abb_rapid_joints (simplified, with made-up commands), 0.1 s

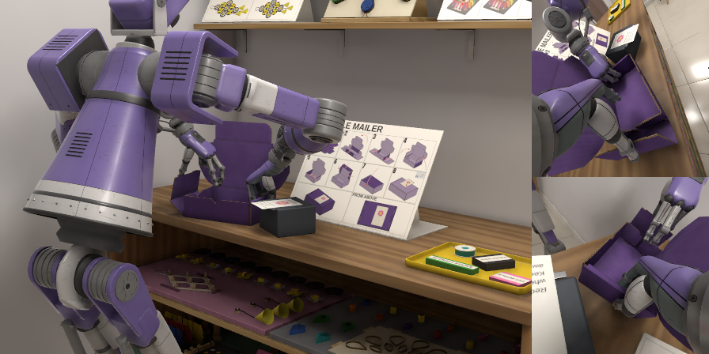R joints 89 39 -89 88 98 -57 -56, 463 -85 32, 1 -11 -99, -13 99 -11, 4, tips 14 33 123, 24 52 125, 5 51 123, -10 43 56. L joints 53 40 -37 119 59 -82 -28, 431 109 102, 15 16 -98, -25 96 12, 96, tips 15 12 123, 24 -104 125, 6 -105 125, -10 -40 66. Torso joints 466. Base. Camera -1251 -1174 524, 83 52 -19, 53 -85 0
T_ROB_R: MoveAbsJ [88.8,38.5,-88.6,88.2,97.9,-57.3,-55.9], v10, fine, tool0;
T_ROB_R: g_MoveTo 3.8;
T_ROB_R: Set_thumb [14.5,32.7,123.4];
T_ROB_R: Set_index [23.6,52.2,125.0];
T_ROB_R: Set_middle [5.0,50.7,123.5];
T_ROB_R: Set_ring [-10.0,43.2,55.5];
T_ROB_L: MoveAbsJ [53.0,39.8,-37.5,119.3,58.6,-81.8,-27.7], v10, fine, tool0;
T_ROB_L: g_MoveTo 96.0;
T_ROB_L: Set_thumb [14.8,11.8,123.1];
T_ROB_L: Set_index [23.7,-103.7,125.0];
T_ROB_L: Set_middle [6.1,-105.4,125.1];
T_ROB_L: Set_ring [-9.8,-40.1,65.8];
Set_torso [466.1];
Set_base [0.0,0.0,0.0];

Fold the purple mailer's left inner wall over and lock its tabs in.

T_ROB_R: MoveAbsJ [88.8,38.4,-88.7,88.1,97.7,-57.2,-55.7], v10, fine, tool0;
T_ROB_R: g_MoveTo 0.0;
T_ROB_R: Set_thumb [17.7,62.7,110.4];
T_ROB_R: Set_index [21.7,43.9,121.6];
T_ROB_R: Set_middle [5.0,36.0,114.6];
T_ROB_L: MoveAbsJ [49.9,43.8,-33.1,118.5,65.3,-77.2,-33.5], v200, fine, tool0;
T_ROB_L: g_MoveTo 82.4;
T_ROB_L: Set_thumb [14.8,1.0,124.2];
T_ROB_L: Set_index [23.7,-94.0,125.1];
T_ROB_L: Set_middle [6.1,-94.0,125.1];
T_ROB_L: Set_ring [-9.8,-40.2,65.2];
Set_base [0.1,-0.2,0.0];
